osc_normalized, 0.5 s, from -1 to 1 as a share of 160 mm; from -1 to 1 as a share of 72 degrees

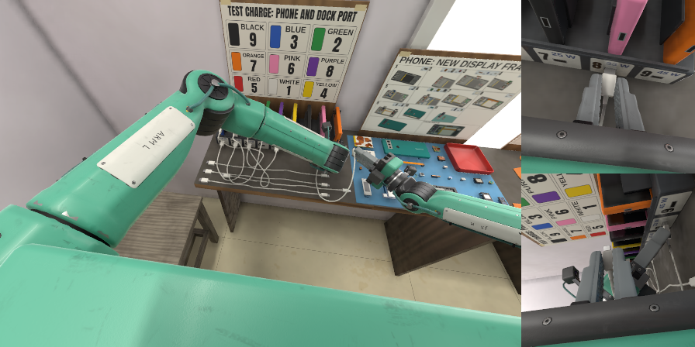R 626 -245 115, 71 70 0, 0 -1 -100, 11. L 681 -141 33, 70 0 -72, -1 -100 0, 15. Base. Camera 128 7 630, 59 8 -81, 14 -99 0

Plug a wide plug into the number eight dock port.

[-0.002, 0.001, 0.001, 0.000, 0.000, 0.000, 1.00, 0.072, 0.014, 0.003, 0.001, 0.003, 0.000, 1.00, 0.000, 0.000, 0.000]
